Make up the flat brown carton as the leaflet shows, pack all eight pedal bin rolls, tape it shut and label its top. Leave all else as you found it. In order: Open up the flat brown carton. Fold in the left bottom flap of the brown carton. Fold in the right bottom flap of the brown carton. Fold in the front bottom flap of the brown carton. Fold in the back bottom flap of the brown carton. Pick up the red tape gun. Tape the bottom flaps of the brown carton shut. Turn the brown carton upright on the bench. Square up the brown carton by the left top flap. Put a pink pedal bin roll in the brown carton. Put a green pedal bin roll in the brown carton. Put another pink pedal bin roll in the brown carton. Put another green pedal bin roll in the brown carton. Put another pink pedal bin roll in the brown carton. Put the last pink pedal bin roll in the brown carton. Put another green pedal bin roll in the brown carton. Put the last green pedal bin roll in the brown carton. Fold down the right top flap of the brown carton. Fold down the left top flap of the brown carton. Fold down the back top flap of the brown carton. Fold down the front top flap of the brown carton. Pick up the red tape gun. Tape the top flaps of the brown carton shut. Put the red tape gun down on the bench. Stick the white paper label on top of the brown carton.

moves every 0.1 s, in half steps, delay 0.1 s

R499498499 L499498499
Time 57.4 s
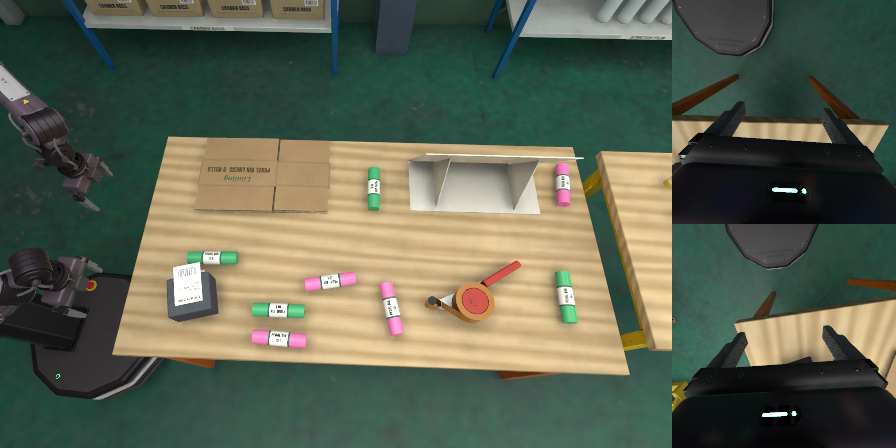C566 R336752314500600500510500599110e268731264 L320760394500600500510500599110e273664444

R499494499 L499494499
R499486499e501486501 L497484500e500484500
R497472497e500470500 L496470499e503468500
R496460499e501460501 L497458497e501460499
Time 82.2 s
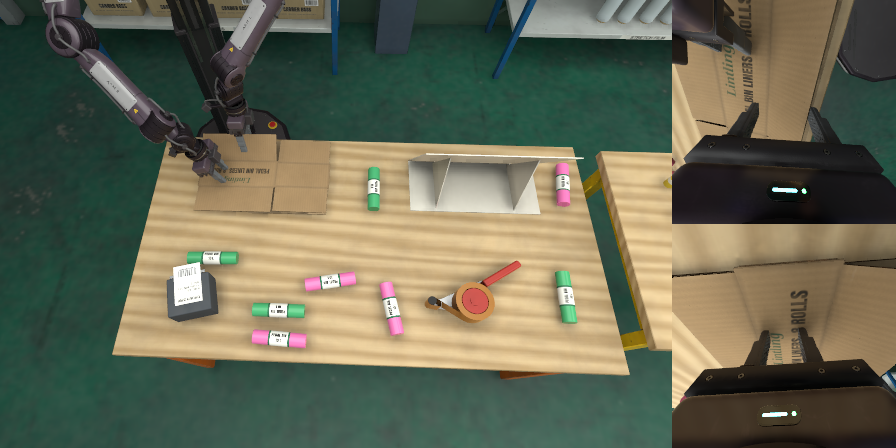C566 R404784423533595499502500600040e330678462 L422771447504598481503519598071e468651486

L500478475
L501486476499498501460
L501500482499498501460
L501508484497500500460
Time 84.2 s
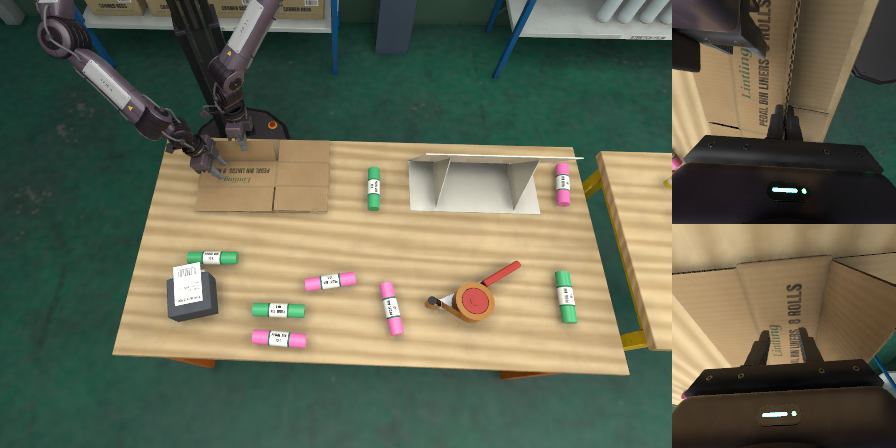C566 R403776422532595500501500600041e325677461 L422770440503598479502520598003e466651485

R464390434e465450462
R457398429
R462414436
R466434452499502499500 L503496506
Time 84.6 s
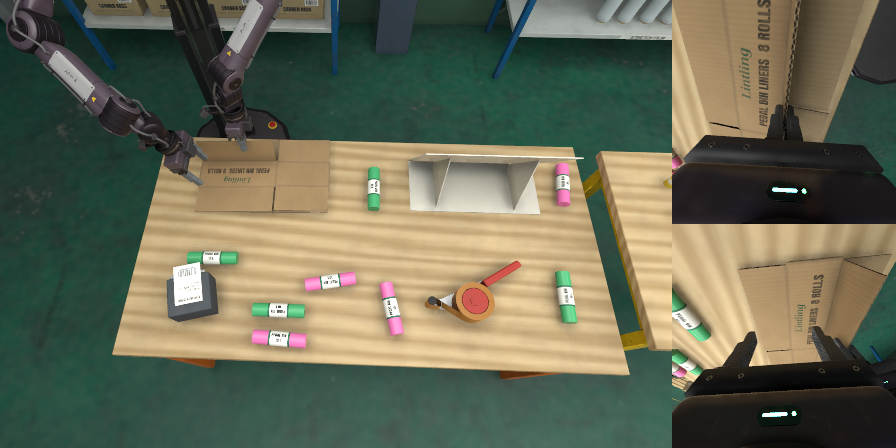C566 R395752407533594499502500600080e316667453 L422771440503598479502521598003e465651485

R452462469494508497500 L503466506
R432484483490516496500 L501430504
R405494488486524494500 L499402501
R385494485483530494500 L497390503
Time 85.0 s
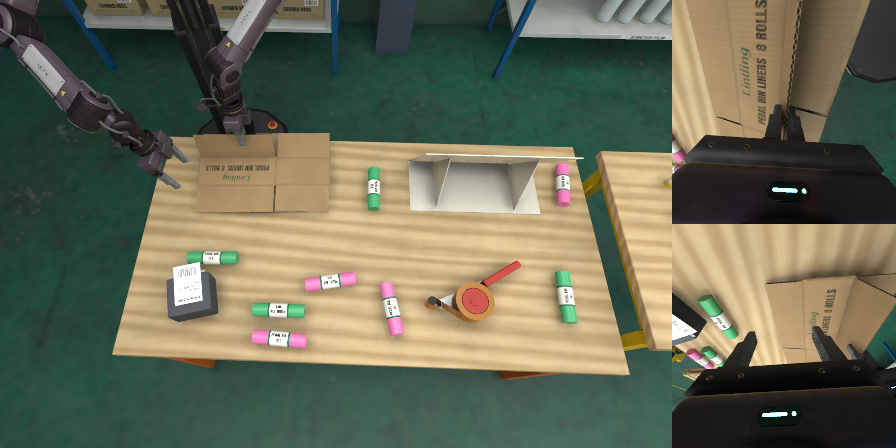C566 R382745400535593491510505599080e305664453 L422760440503598480502520598008e469646485

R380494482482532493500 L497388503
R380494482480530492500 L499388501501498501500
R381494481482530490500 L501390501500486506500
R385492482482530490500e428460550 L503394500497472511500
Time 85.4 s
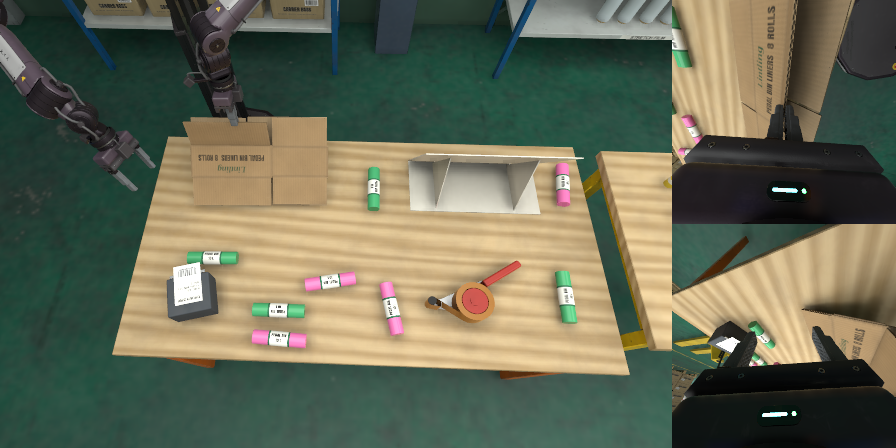C566 R355744396536588470534518592080e281661466 L422735440503598480499520598003e476632486

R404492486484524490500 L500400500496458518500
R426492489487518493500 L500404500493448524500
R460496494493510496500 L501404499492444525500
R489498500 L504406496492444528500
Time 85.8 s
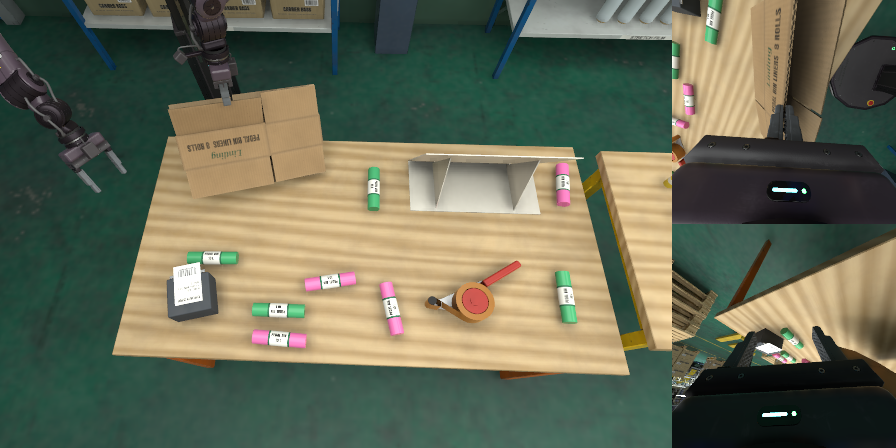C566 R335743392535582455551524583080e268652476 L421713440495597476463521591002e484624492

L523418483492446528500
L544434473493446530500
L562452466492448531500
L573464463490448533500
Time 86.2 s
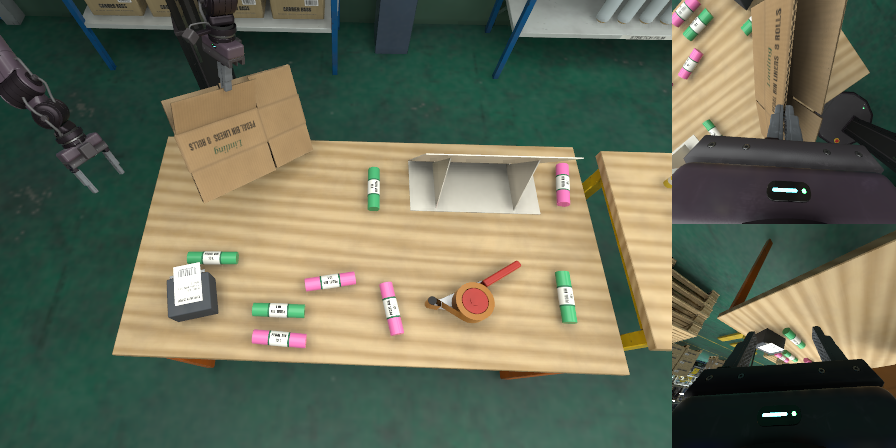C566 R335743392535582455551524583080e267652477 L428696435486593467425512565002e494621502

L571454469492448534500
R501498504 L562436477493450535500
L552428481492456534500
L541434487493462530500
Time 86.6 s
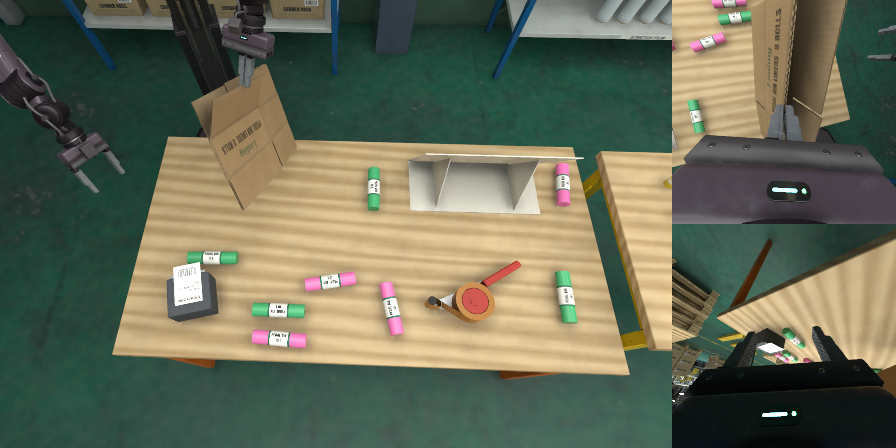C566 R335743392535582455551524583080e267652477 L443685428477586454405491531002e503622518

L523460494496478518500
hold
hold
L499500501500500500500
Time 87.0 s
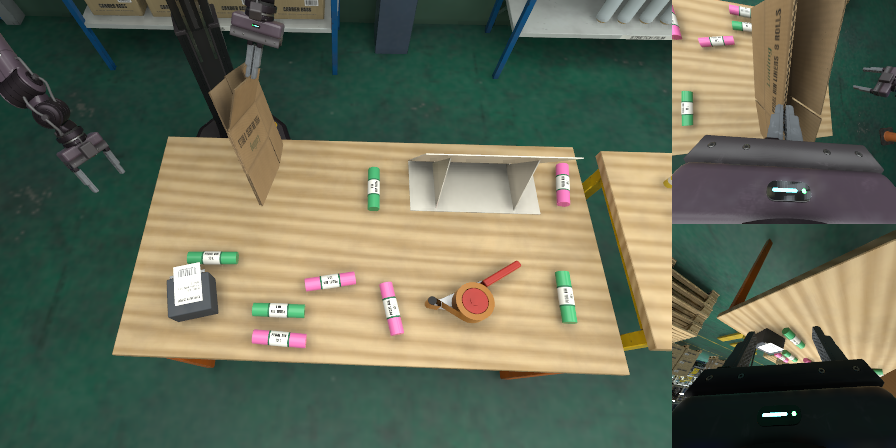C566 R335743393535582455551524583080e267652477 L447678426474582449404480518002e505622525

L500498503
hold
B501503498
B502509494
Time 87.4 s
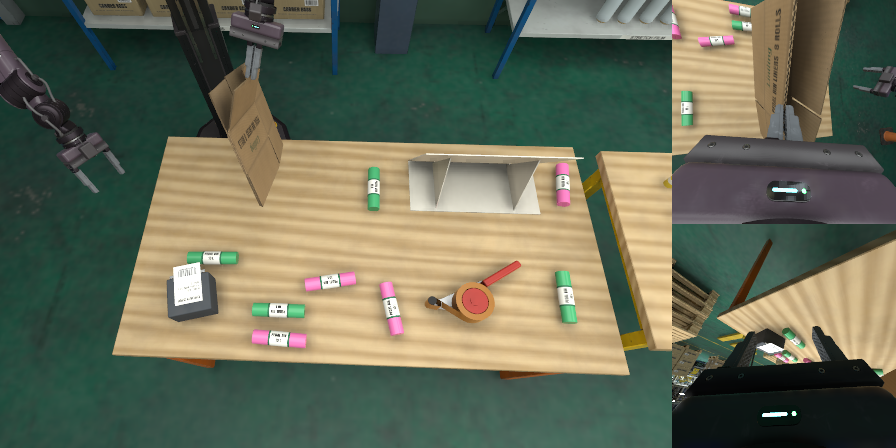C566 R335743392535582455551524583080e267652477 L447678426474582449404480518002e505622525

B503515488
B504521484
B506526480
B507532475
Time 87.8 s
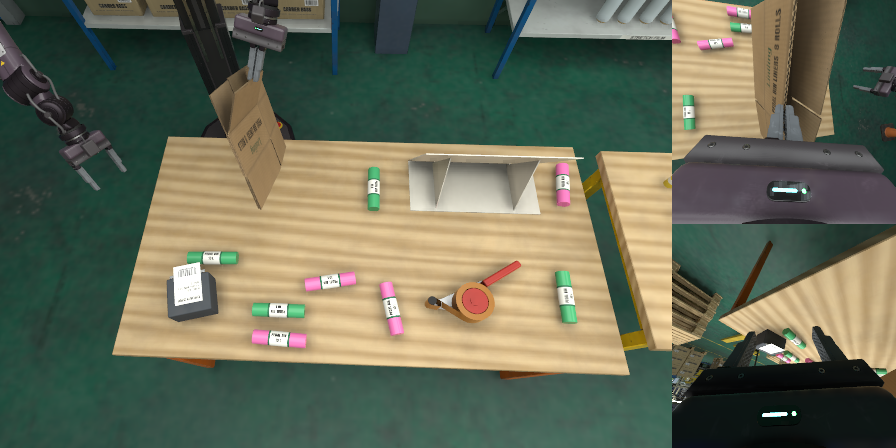C566 R336743395533582453554524581080e271652481 L449678424472582450404480522002e511622521

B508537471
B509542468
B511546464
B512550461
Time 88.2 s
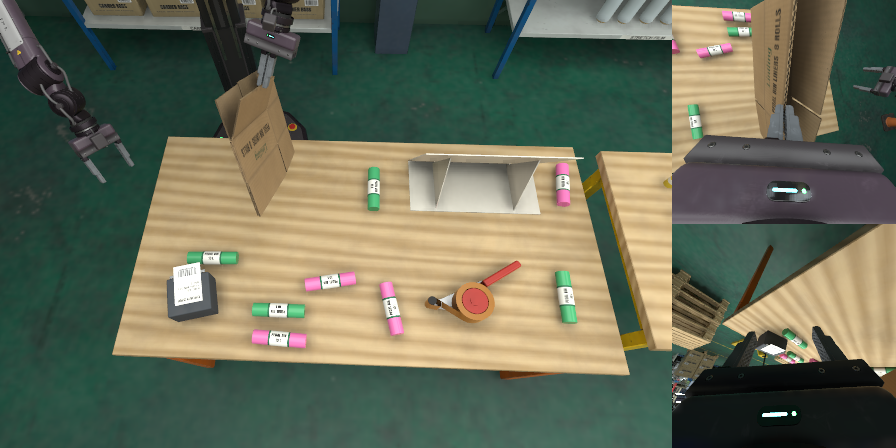C566 R340743400529582450561524575080e282652491 L455678419467582453407480531002e524622511

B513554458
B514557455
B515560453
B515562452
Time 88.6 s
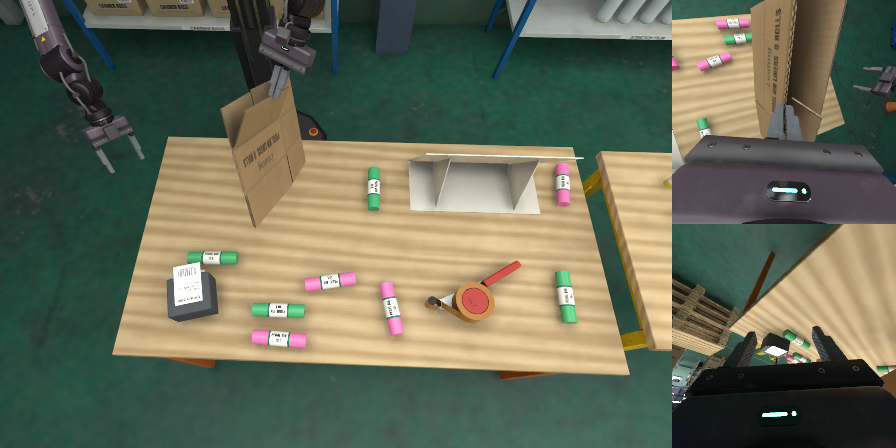C566 R346743408522582447571524566080e300652505 L463678410461582458412480543002e543622492

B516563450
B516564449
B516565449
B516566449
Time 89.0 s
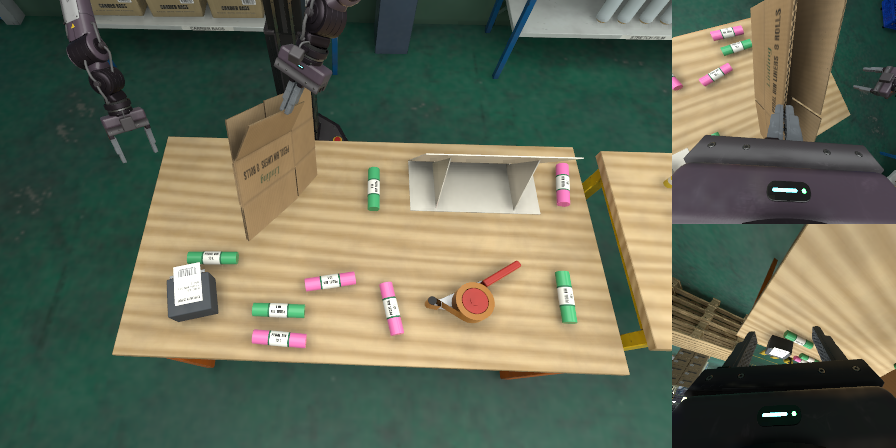C566 R354743415513582444580524554080e324652518 L470678399455582464420480556002e561622468

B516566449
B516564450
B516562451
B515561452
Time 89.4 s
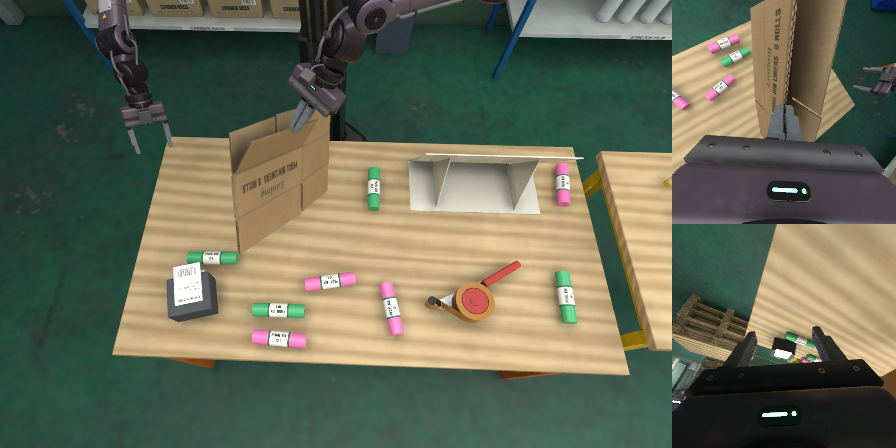C566 R364743421504582443588524541080e350652528 L476678387450582472430480568002e577622440

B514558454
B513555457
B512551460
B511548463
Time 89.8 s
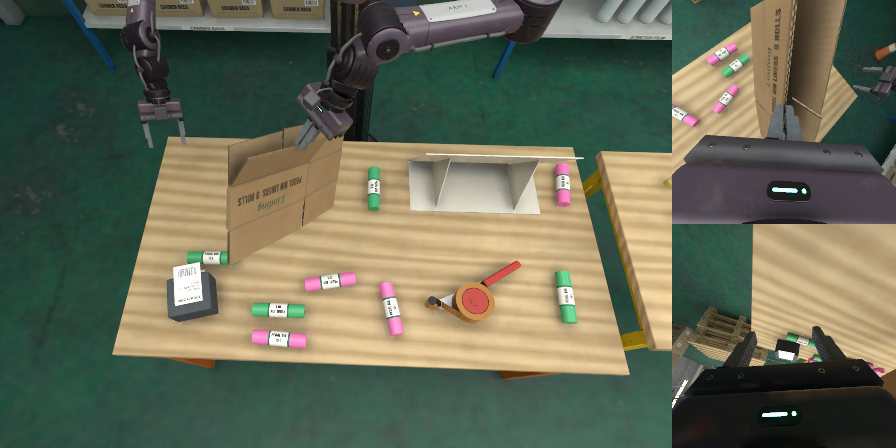C566 R372743425496582443593524528080e375652532 L479678375446582479440480577002e586622413

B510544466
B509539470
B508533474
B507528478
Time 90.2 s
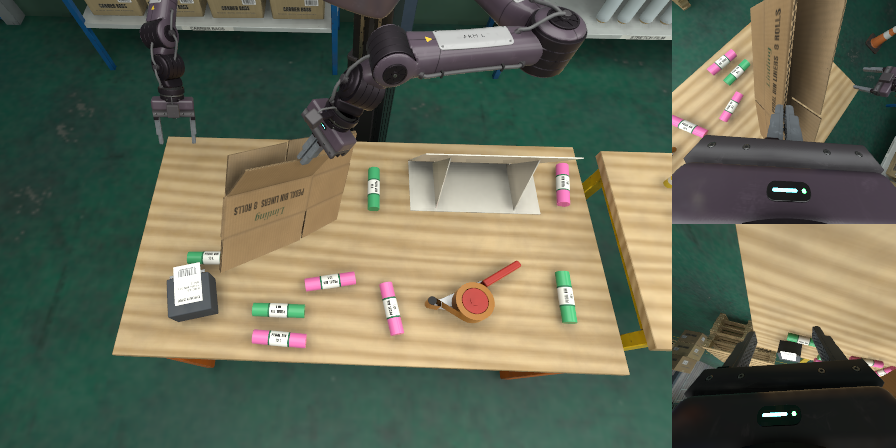C566 R379743426490582444595524518080e393652534 L480678367445582485448480583002e591622393

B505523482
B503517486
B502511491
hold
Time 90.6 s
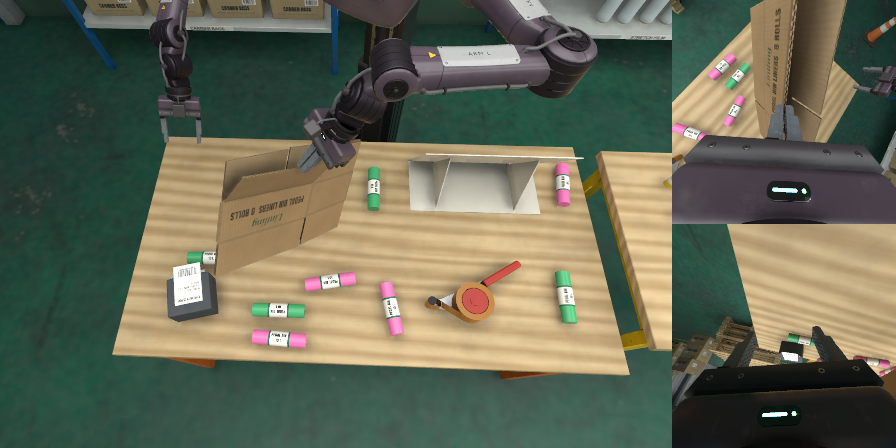C566 R382743427487582444596524513080e403652534 L480678362444582488452480586002e593622381

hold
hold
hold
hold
